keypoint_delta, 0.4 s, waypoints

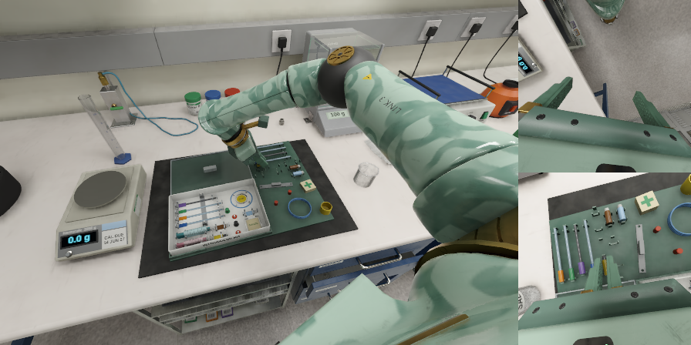R 10 457 473, 53 84 15, 27 0 -96, 9. L -462 270 -67, 1 100 0, -38 0 -92, 110. Base. Camera 508, 0 73 68, 100 0 0

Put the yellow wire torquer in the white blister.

R471476435498501498496501507 L500500499 B500500500
